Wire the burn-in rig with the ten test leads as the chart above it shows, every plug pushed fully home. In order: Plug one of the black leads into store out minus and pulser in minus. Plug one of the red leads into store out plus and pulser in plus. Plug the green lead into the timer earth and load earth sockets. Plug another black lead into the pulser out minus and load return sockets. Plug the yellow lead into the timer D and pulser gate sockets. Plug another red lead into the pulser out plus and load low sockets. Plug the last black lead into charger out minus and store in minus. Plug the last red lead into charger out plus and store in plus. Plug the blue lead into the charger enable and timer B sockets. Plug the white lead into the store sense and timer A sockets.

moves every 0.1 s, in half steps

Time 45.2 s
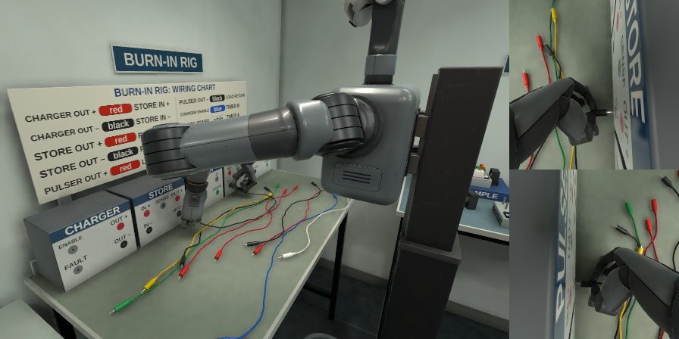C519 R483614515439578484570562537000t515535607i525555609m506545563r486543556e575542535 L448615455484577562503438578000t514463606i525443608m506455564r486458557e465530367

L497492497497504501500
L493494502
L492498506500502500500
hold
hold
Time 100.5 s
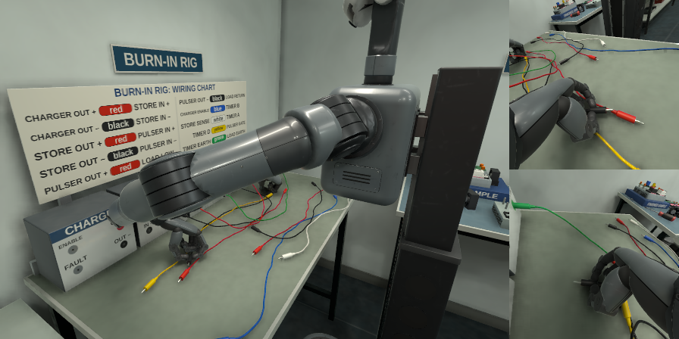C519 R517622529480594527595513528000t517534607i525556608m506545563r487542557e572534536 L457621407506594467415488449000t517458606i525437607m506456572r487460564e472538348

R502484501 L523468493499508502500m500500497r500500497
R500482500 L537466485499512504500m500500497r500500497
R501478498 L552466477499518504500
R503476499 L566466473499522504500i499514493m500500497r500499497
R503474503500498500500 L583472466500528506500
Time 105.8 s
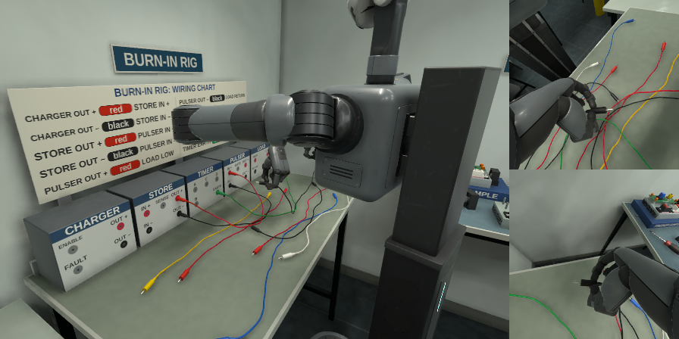C519 R565591552462591515589532532000t516534607i525556608m506545563r487542557e641509528 L512588467461590519453462580000t516458607i525438608m506455564r487458557e464527420

R467516529496486507500 L506504578510526501500e525494551
R462518532496484507500t503507498r500501499 L508504589512530502500
R459522535494486506500t503509497i499491495 L510506598515532501500
R457522534493486508500t503508497i499492495 L511508601515532501500
R457520534496486507500t503510495i499490494 L511510601513534500500
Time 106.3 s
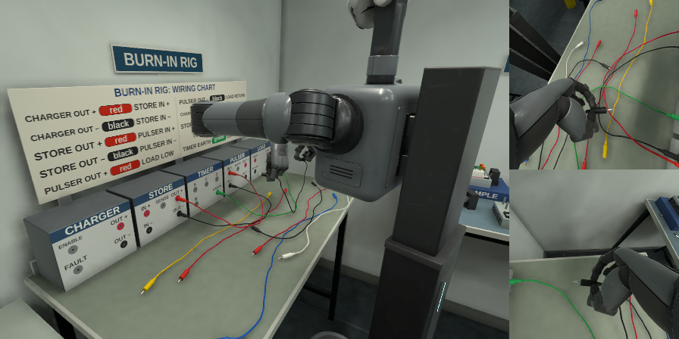C519 R554597561456589504582539541000t517534608i525556609m506545563r486543556e635514532 L514589493468587539477453585000t516458607i525438608m506455564r487458557e472525434

R458520532496486507500t503511495i499489493 L512510603513534498500
R458520532496488507500t504513494i499487492 L511512601513530498500
R460518533496490505500t504515493i499486491 L508518595511528497500
R463518530497490503500t504516491i499485489 L505528588511526497500
R464518526497492503500 L500538578509522497500
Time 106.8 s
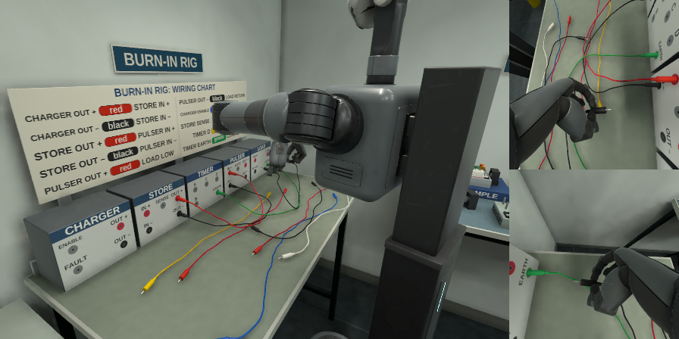C519 R543603570452587494575545549000t517535607i525555609m506545563r486543556e626520535 L518594521483583554500445584000t516458607i525438608m506455564r487458557e484527446

R468516525497494503500t504516492 L493546567508516496500
R474514521497494503500t504514493i499486490 L486552554507512498500
R477512518t504509496i499490494 L482554542504510499500
R481510513499498502500t503506498i499493496 L482548530503506499500
R485506508 L481540519503502499500
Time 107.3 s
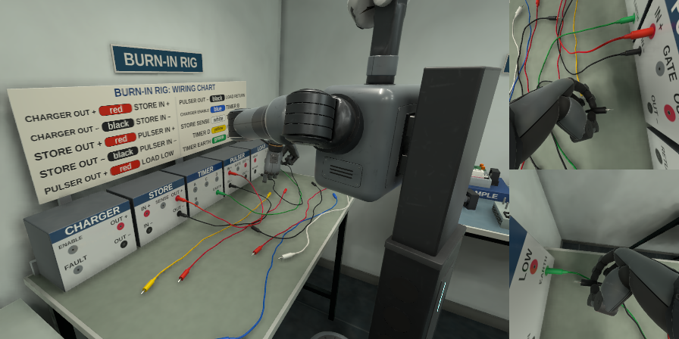C519 R535607575450586490572548551000t517534607i525555609m506545563r486543556e619524536 L515607536491581558508442581000t516458607i525438608m506455564r487458557e494533451

R490506505 L483530513
R492504504t503507497 L486520510
R495502503 L490510505
L495504503
R500500500 L497502501
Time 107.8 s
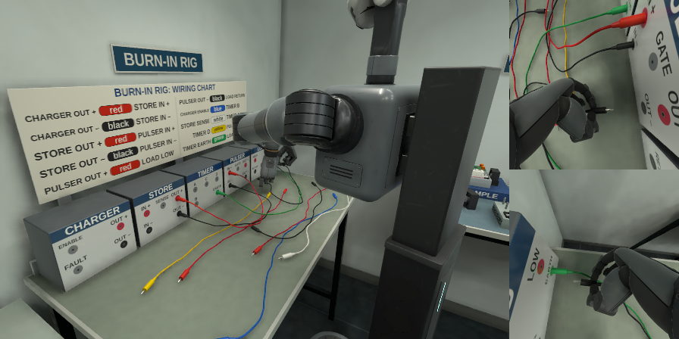C519 R533608576450586490572548551000t518534608i525555609m506545563r486543556e616526536 L511612538492580559508442581000t516458607i525438608m506455564r487458557e497536452

hold
hold
hold
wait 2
L494500504502500501500
L484500510503496503500t506486491i499514492
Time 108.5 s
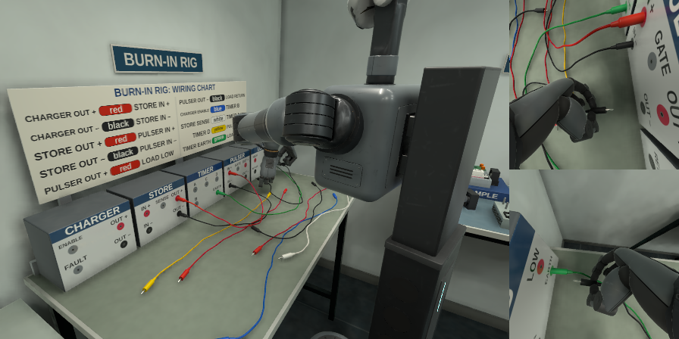C519 R534608576450586490572548551000t518534608i525555609m506545563r486543556e616526536 L511613539492580559508441580000t516458607i525438608m506455564r487458557e497536452

L473502518504494506500
L467502523504492506500
L468502521503494503500
L473500518503498503500
L477500513
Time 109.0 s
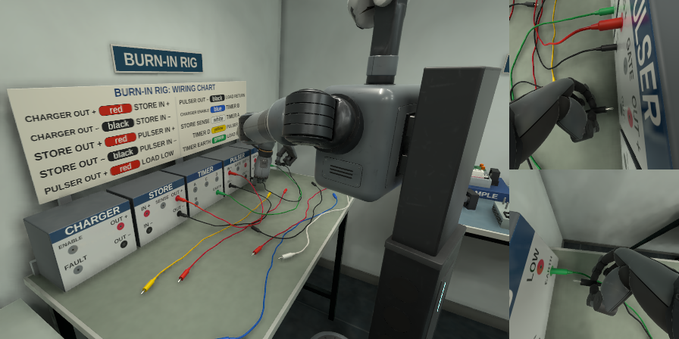C519 R534608576450586490572548551000t518534608i525555609m506545563r486543556e616526536 L503613544485578561506439579000t516458607i525438608m506455564r487458557e502536454

L485500508
L490500505
L494498504
hold
hold
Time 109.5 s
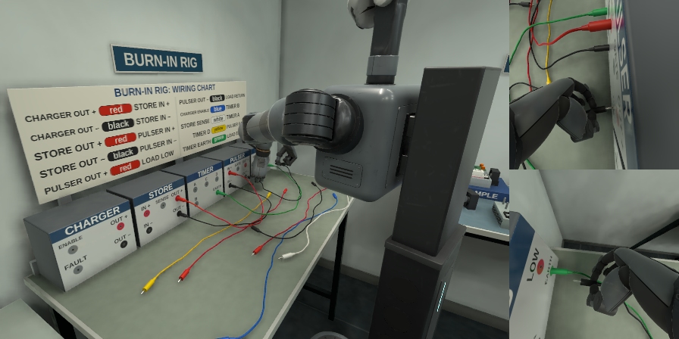C519 R534608576450586490572548551000t518534608i525555609m506545563r486543556e616526536 L500613546485577562507439579000t517458607i525438608m506455564r487458557e504536455

hold
hold
R498500499 L496500499
hold
hold
hold
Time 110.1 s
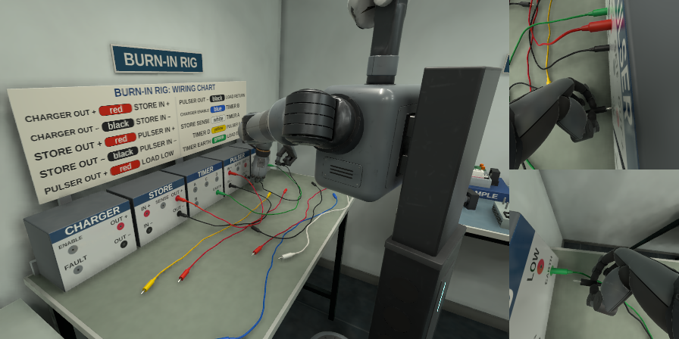C519 R533608576450586490572548551000t518534608i525555609m506545563r486543556e616526536 L500613546485577562507439579000t517458607i525438608m506455564r487458557e504536455

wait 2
L503500497
L508500494499502502500
L506502496497506501500
L500502500496508501500
L497502503497506501500
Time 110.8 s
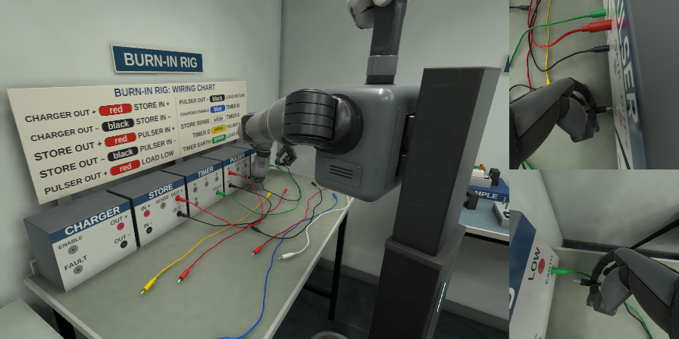C519 R533608576450586490572548551000t518534608i525555609m506545563r486543556e616526536 L501613545487578561510440579000t517458607i525438608m506455564r487458557e504536455

R502500501 L494500504
hold
hold
hold
hold
L497500501
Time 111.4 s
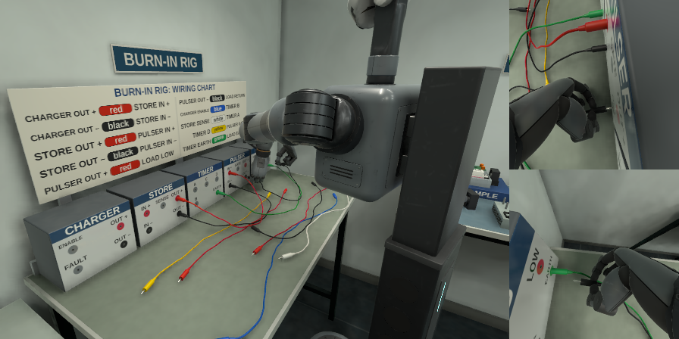C519 R534608576450586490572548551000t518534608i525555609m506545563r486543556e616526536 L501613546487578561511440579000t517458607i525438608m506455564r487458557e505536456

Rt501507497
hold
R498500499 L496500499
hold
hold
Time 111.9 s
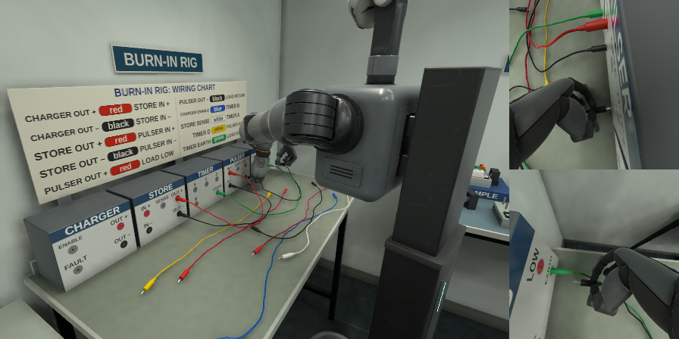C519 R533608576450586490572548551000t517534608i525555609m506545563r486543556e616526536 L500613546487578561511440579000t516458607i525438608m506455564r487458557e505536456

hold
hold
L503498497
L508496494
L506494496
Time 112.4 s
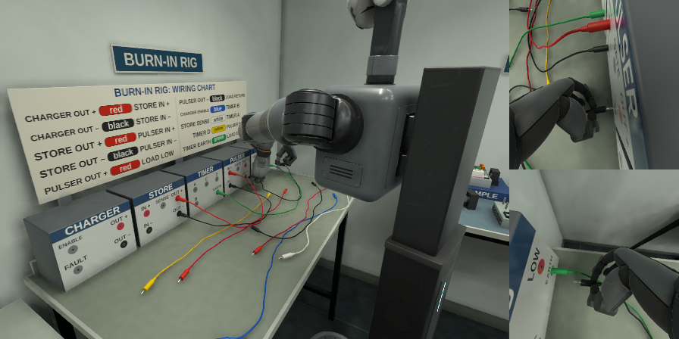C519 R533608576450586490572548551000t517534608i525555609m506545563r486543556e616526536 L501613545487578561511440579000t516458607i525438608m506455564r487458557e504536455

L502494501499502502500
L497496503
L492498504
hold
hold
hold
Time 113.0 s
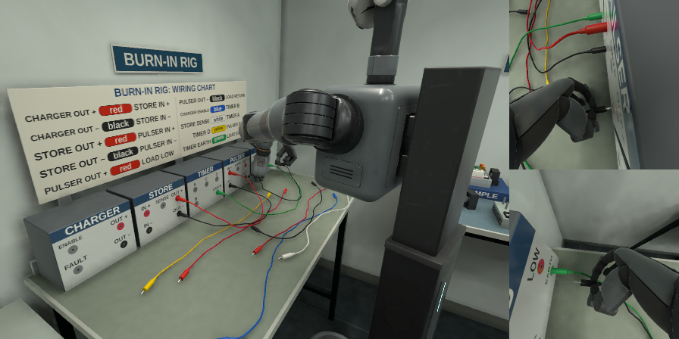C519 R533608576450586490572548551000t517534608i525555609m506545563r486543556e616526536 L500612546487578561512440579000t516458607i525438608m506455564r487458557e504536455

hold
hold
L503500497
L508502494
L510506495
L507510498
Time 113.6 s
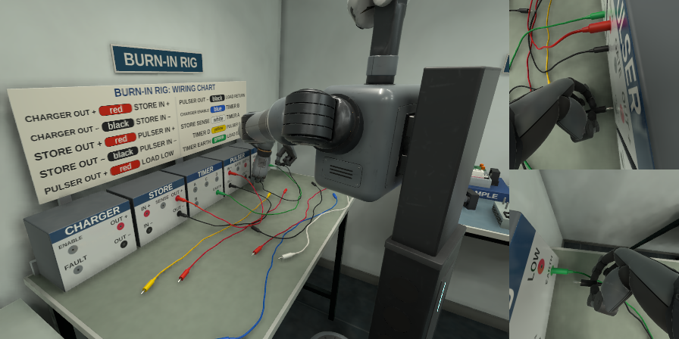C519 R533608576450586490572548551000t517534608i525555609m506545563r486543556e616526536 L502613545486578561512440579000t517458607i525438608m506455564r487458557e503536455

L501508503
L494506504
L490502505
L492500504
hold
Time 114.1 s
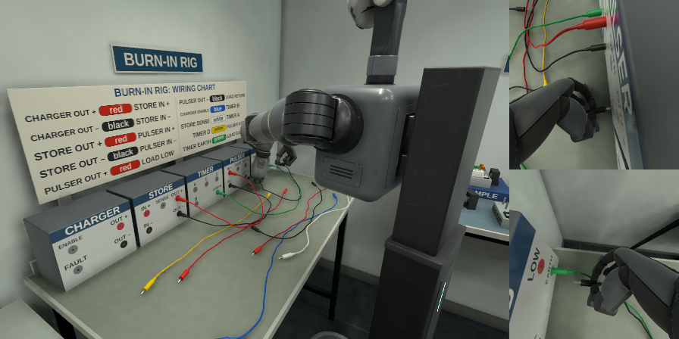C519 R533608576450586490572548551000t517534608i525555609m506545563r486543556e616526536 L500614546486578561512440579000t517458607i525438608m506455564r487458557e506537456

hold
hold
L498500499
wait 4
L492492497503502484500
L487486496506504470500t506481488i499518488r500499500
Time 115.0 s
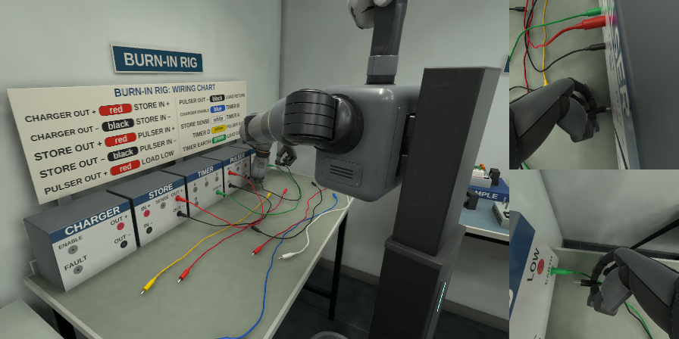C519 R534608576450586490572548551000t517534608i525555609m506545563r486543556e616526536 L500614546491578562510439579000t516458607i525438608m506455564r487458557e503537455

L482488498508504469500t506480487i498519487
L478494503509504472500i499520487
L477496505514500477500t507479486i498521487
R500500500 L479498506519494481500
L479496508525494481500
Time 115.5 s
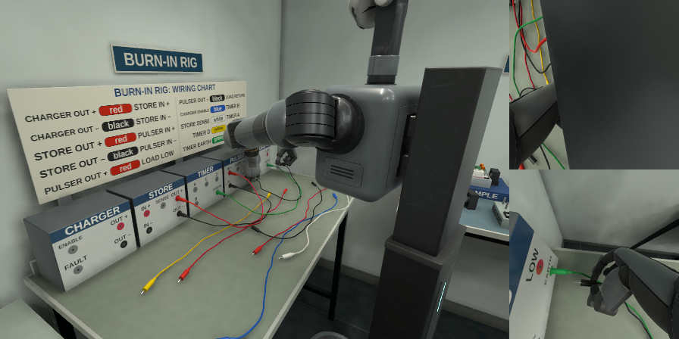C519 R534608576450586490572548551000t517534608i525555609m506545563r486543556e616526536 L498612547510571569494431572000t514457606i525437608m506455564r486457557e492540448

L475496506530496480500
L479498506530498480500
L481498506526500485500
R497502501 L482500509504500499500
L484504511483500513500
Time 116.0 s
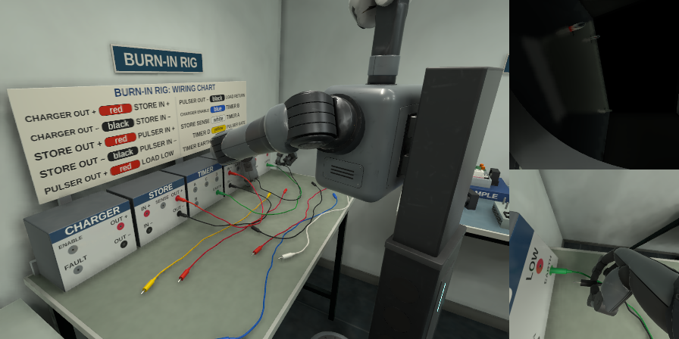C519 R534608576450586490572548551000t517534608i525555609m506545563r486543556e616526536 L498611547518556581483421558000t514456606i525437608m506455564r486457557e484546440

L482504509472500520500
L481504506470500522500
L479502506471500518500
L479500506473500516500
L479500506491498508500t508482487i499520488
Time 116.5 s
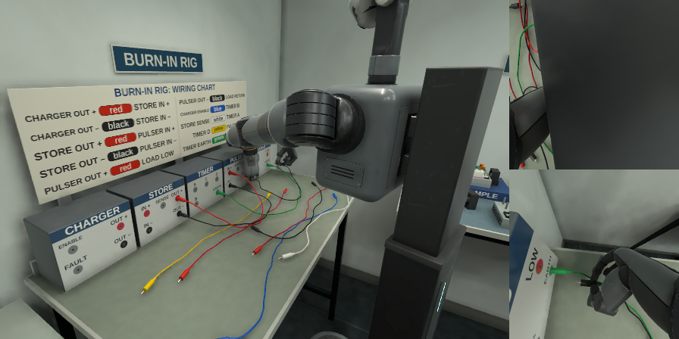C519 R534608576450586490572548551000t517534608i525555609m506545563r486543556e616526536 L497612548508577564494437577000t513455606i525437608m506455564r486457557e503538454

L477500505514498496500
L475500506527500488500
L473500506530500487500
L474500508525500489500
hold
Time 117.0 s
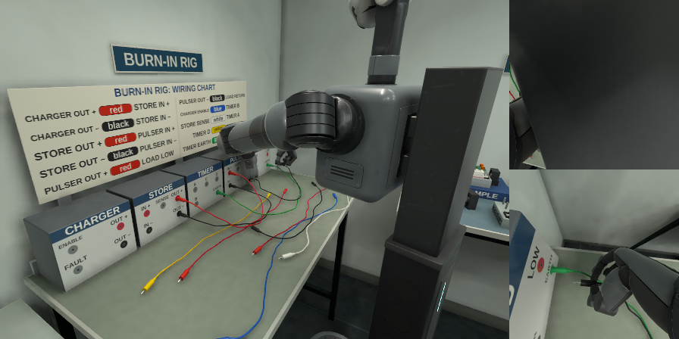C519 R533608576450586490572548551000t517534608i525555609m506545563r486543556e616526536 L497611547514563576487425565000t512455605i525437608m506455564r486457557e488543444

R501504504
hold
hold
R495502503
L480500508t507487492i499515492
L491500503t502496498i500505498
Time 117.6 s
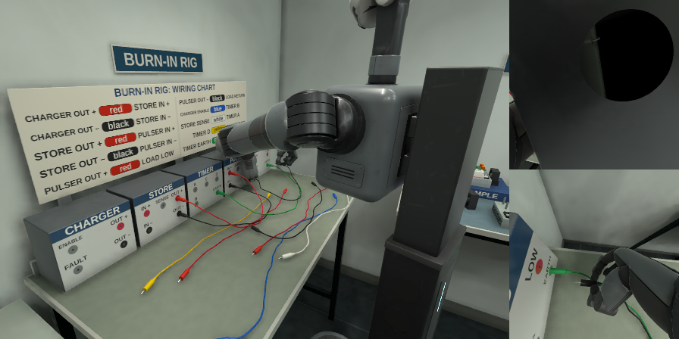C519 R534608576450586490572548551000t517534608i525555609m506545563r486543556e616526536 L497611547515562577486424564000t512455605i525437608m506455564r486457557e488543444

R495502503 L499500497t500501500i500500501
L503500499t500502500i500499500
Lt500502500i500498500
Lt500502500i500498500
R501498498 Lt502509500i501494500m500501502r500501502
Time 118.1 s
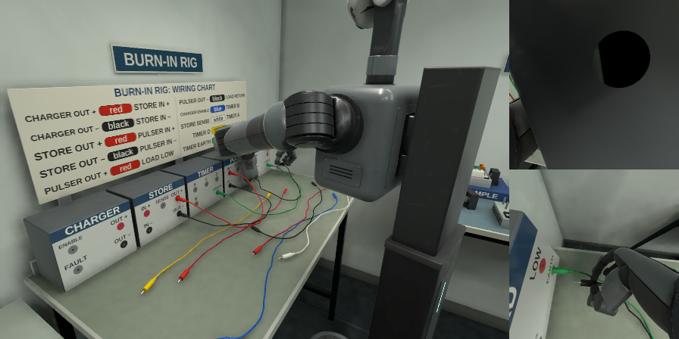C519 R533608576450586490572548551000t517534608i525555609m506545563r486543556e616526536 L497611547514562577487424563000t511458606i526435608m506455564r486457557e486543443

R497502489 L503496499t504517501i501493500m500500506r500501505
R491504476 L506492494t504514501m500501507r500501505
R483506456 L509486486t503508501i500499500m500500507r500501505
R475506441 L508482475t502502501i500502501m500500505r500501504
R471508429 L508482458501502503500i499504501r500501504
